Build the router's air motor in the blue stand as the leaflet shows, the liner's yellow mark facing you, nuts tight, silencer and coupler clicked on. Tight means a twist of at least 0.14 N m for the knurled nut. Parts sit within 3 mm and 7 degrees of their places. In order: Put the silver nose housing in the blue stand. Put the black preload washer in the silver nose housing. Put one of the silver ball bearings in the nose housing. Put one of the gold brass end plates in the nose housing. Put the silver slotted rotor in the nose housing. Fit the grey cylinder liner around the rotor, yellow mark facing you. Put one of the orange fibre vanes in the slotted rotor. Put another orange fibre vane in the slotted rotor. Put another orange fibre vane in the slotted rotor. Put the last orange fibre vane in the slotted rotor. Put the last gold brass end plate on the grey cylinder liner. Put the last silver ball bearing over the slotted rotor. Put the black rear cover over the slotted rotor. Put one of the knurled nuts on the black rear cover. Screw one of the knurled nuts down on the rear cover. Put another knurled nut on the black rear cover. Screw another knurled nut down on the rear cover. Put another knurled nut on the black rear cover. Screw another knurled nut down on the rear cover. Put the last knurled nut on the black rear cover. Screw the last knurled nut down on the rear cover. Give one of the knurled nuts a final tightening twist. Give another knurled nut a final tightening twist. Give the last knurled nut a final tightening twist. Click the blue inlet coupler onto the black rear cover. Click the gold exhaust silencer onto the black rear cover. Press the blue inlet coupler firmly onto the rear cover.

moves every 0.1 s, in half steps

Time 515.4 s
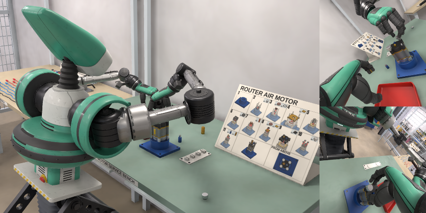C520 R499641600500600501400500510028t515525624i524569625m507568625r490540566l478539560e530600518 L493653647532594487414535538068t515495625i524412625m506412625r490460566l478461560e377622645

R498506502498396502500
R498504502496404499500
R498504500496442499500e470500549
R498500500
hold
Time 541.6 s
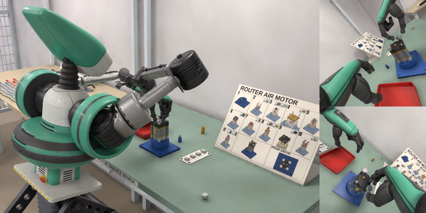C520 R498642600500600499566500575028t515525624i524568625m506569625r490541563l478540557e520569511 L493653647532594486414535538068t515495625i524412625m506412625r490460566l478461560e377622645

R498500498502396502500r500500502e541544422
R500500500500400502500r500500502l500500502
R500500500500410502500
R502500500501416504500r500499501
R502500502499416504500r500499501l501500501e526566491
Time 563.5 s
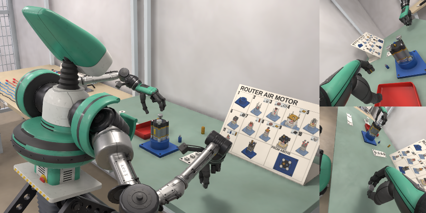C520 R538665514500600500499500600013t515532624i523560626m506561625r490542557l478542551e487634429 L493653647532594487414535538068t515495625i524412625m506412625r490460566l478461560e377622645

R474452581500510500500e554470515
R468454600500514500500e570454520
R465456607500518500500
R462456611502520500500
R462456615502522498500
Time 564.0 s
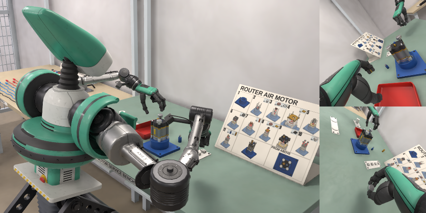C520 R530652541500600499512501599013t515532624i523560626m506561625r490542556l478542551e507618437 L493653647532594486414534538068t515495625i524412625m506412625r490460566l478461560e377622645

R462460615502522498500
R462462615502522500500
R461464617502522500500
R463464617502522498500
R463466617502522498500
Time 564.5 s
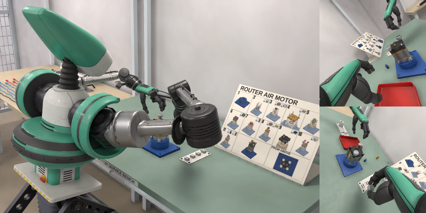C520 R519642573500600499532501595013t515532624i523560626m506561625r490542556l478542551e527591466 L493653647532594487414534538068t515495625i524412625m506412625r490460566l478461560e377622645

R463468617502522498500e512422637
R464472613502518498500e497434632
R465476605502514500500e487452620
R470488590502510500500e485472599
R478500569502508498500e485486579
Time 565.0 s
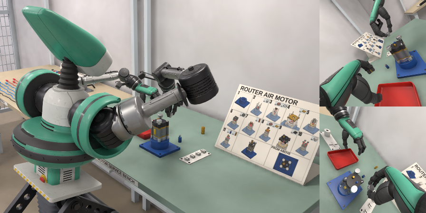C520 R509636602500600499546501589013t515532624i523560626m506561625r490542556l478542551e526575500 L493653647532594486414535538068t515495625i524412625m506412625r490460566l478461560e377622645

R490516539e493500546
R497526514502502500500e501506518
R500518502
R500506498
hold
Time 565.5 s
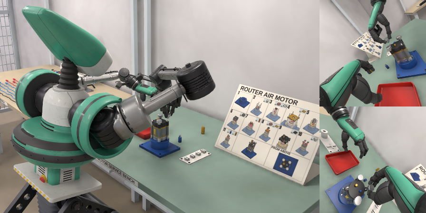C520 R507640607500600500548500588013t515532624i523560626m506561625r490542556l478542551e525576506 L493653647532594487414535538068t515495625i524412625m506412625r490460566l478461560e377622645

hold
hold
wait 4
R498506502
R496512501502500500500
R496512501
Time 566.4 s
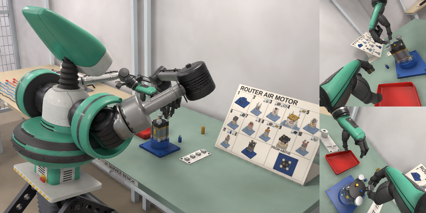C520 R507642607500600500547500588013t515532624i523560626m506561625r490542556l478542551e526576506 L493653647532594486414535538068t515495625i524412625m506412625r490460566l478461560e377622645

R500508500
R500506500
R500504500
R500502500
hold
hold
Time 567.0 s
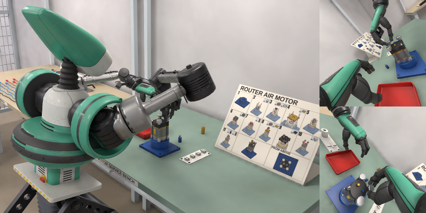C520 R507643607500600501548499588013t515532624i523560625m506561625r490542556l478542551e526577507 L493653647532594486414535538068t515495625i524412625m506412625r490460566l478461560e377622645

R500502498498538500500
R500502498498578500500e469470557
R500502500498592498500t503515495i499490496r500501500
R500502500498594498500e455478577
R500502498500592498500
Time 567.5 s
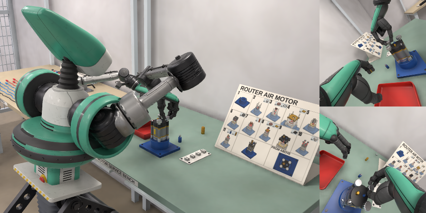C520 R507643608499600500586500551013t514532624i524559625m506561625r490543556l478542551e518572521 L493653647532594486414535538068t515495625i524412625m506412625r490460566l478461560e377622645

R500500498500592498500
R500500500498592498500e455508573
R498500500498592500500
R498500500498592500500
R498500500498586498500e467528553
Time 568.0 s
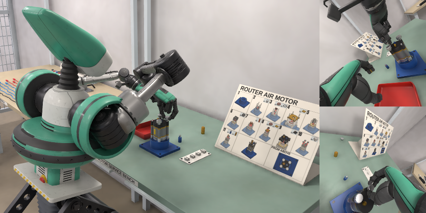C520 R507644607499600500591501458013t515532624i525559625m506560625r490543556l478542551e508575539 L493653647532594486414535538068t515495625i524412625m506412625r490460566l478461560e377622646

R498500500500552498500
hold
R498500498500502500500
hold
hold
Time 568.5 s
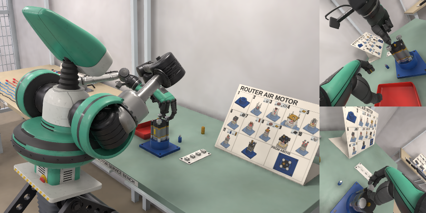C520 R507644607500600500578500438013t515532623i525559625m506560625r490543556l478542551e505577543 L493653647532594486414535538068t515495625i524412625m506412625r490460566l478461560e377622645

Rt502512497i498493498m500495498
R498498500t501504499i499498499m500498499
Rt500499500i500501500m500501500
R498496500500492500500t500499500i500501500m500501500
R500490500500456502500t500498500i500501500m500502500
R502484498500418502500t500497500i500502500m500502500e526464448
R502486498502400500500t500495500i500506499m500505499r500499501l500499501e533462433
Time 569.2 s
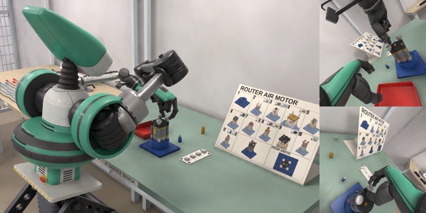C520 R507642608499600500594500466018t515529624i525562625m507564625r490543556l478542551e508573537 L493653647532594486414535538068t515495625i524412625m506412625r490460566l478461560e377622645

R500494498502396500500t500495500i499507500m500505500r500500503e543476423
R500500498500396502500t500497500i499505500r500499504l500499504
R502500498500396502500t500499501r500498507l501499503e551504414
R502498500500396502500l501499506
R500498500500396502500r500499504
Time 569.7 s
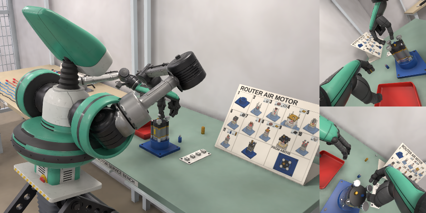C520 R507641607500600499580501560028t515525624i524568625m507568625r490541563l478540555e521572516 L493653647532594486414535538068t515495625i524412625m506412625r490460566l478461560e377622645

R500500498502398502500r500500502l501499504e543540423
R500500498502400502500r500500502l500500502
R502500500502404502500
R502500500501410504500l500500501
R502500500499412504500
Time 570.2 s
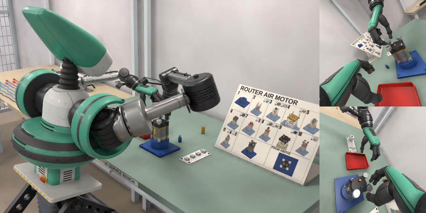C520 R507641607501600500508500600028t515525625i524568625m507568625r490540566l478539559e530585501 L493653647532594487414535538068t515495625i524412625m506412625r490460566l478461560e377622645

R504500501500412502500
R504502501500408502500
R502502500499402504500
R500502502499398504500
R500500502497396504500e479528588
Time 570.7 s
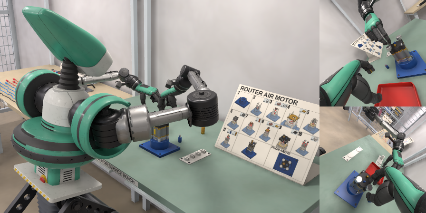C520 R508641607501600501422500563028t515525625i524568625m507569625r490540566l479539560e532600511 L493653647532594487414534538068t515495625i524412625m506412625r490460566l478461560e377622645

R500500500498394502500
R498500502498394502500e454508599
R498504502498394502500
R498504502498394502500
R496506499496408499500e437494582
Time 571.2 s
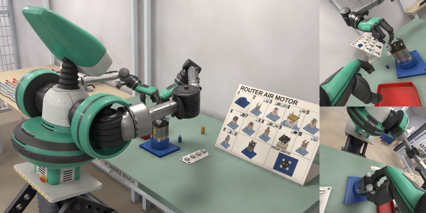C520 R507642608499600501405500468028t515525625i524568625m507569625r490540566l479539560e519602538 L493653647532594487414534538068t515495625i524412625m506412625r490460566l478461560e377622645

R496504499496448499500
hold
hold
hold
hold
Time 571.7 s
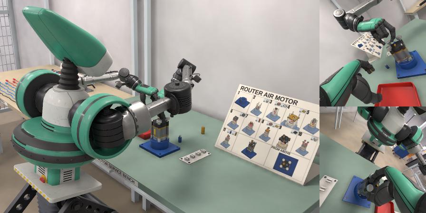C520 R507643607499600500415499448028t515525625i524568625m507569625r490540566l479539560e515602543 L493653647532594487414535538068t515495625i524412625m506412625r490460566l478461560e377622645

hold
Rt500505500i500497500m500496500
R500502498t500506500i500496500m500495500
R501504496t500506500i500496500
R500502498t500505500i500496500m500495500
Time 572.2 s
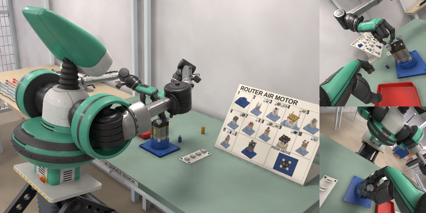C520 R507643607500600500415500448019t515530625i524565625m507564625r490540566l479539560e515602543 L493653647532594486414535538068t515495625i524412625m506412625r490460566l478461560e377622645

Rt500502500i500496500m500495500
R498498500500506500500t500500499i500495500m499500500
R500500500500544498500t501506498i499499500m499498499
R502500498500584498500t501515496i499497499m499496498r500500498l500500498e555504427
R503500496502602500500t502520494i498494498m500492497r500500497l501500497
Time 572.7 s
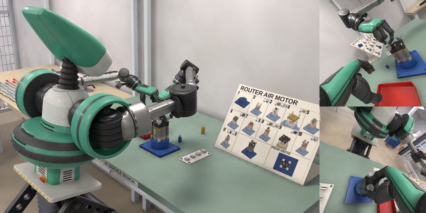C520 R507643608501600499403501477015t514533624i524563626m506562625r490540566l479539559e521602536 L493653647532594486414535538068t515495625i524412625m506412625r490460566l478461560e377622645

R501500496502604500500t503520493i498491496m500491496e558498399
R498500498502606500500t503518494r500500497l501501497
R498498500502606500500r500500497e536484399
R498498500502606500500i499491497l500500498
R498498500502604498500r500500497l500500498
